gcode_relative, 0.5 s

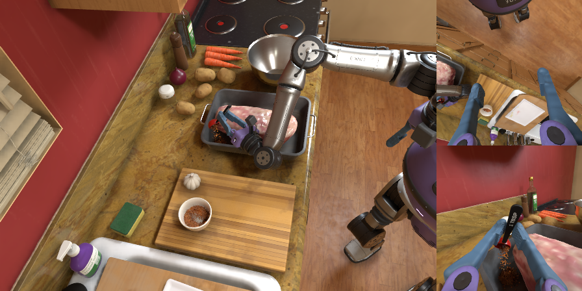R 533 -571 147, 11 -99 10, -90 -14 -41, 13. L 372 -63 369, 0 0 -100, 0 100 0, 100. Camera 843 87 946, -23 -56 -79, -86 51 -11

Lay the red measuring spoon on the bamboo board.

T1 G91 G1 X-0.7 Y1.3 Z-0.3 A-2.4 B-0.2 C0.4 S0.0
